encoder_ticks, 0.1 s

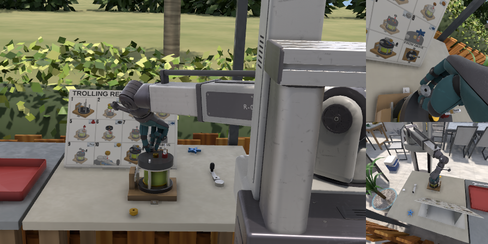R joints -52 83 153 -37 -80 89, 540 452 138, 0 1 -100, 85 -52 0, 17, tips 13 30 122, 24 62 123, 5 62 122, -8 28 65, -17 31 57. Torso joints 697. Base. Camera -757 324 621, 96 2 -29, 3 -100 3
1458,2992,153,1627,1139,3066,17,13,30,122,24,62,123,5,62,122,-8,28,65,-17,31,57,697,0,0,2048

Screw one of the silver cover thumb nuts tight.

1457,2999,209,1656,945,3309,3,14,33,121,23,61,122,7,61,122,-8,28,65,-17,31,57,697,0,0,2048
